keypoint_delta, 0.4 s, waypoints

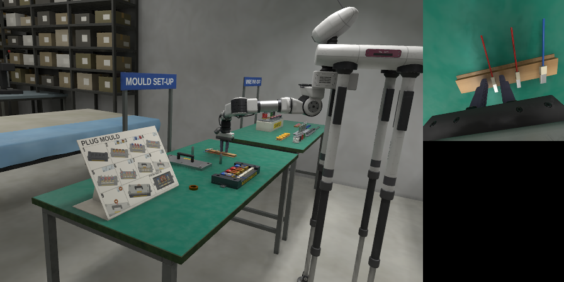R 110 492 1924, 0 100 0, -86 0 51, 26. Base. Camera 523, 1 22 98, 100 -6 0

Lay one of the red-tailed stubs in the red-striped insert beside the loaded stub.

R500501500477501513521501487 B500500500
